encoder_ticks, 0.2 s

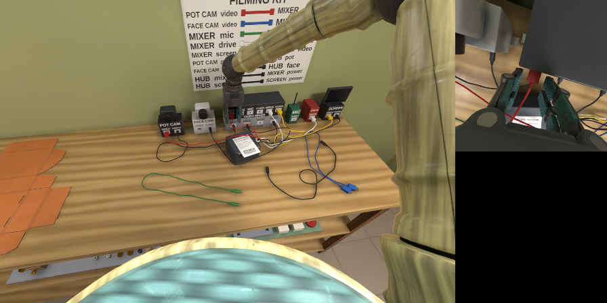R joints 124 8 38 88 -47 -52 38, 812 16 115, 4 0 -100, 21 -98 1, 42. Torso joints 693. Base. Head 3 48. Camera 129 4 640, 67 3 -75, 5 -100 0
3460,2136,2480,3053,1512,1454,2481,42,693,0,0,2048,2081,2596

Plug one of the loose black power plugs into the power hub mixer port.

3482,2143,2483,3066,1521,1445,2479,42,693,0,0,2048,2081,2596
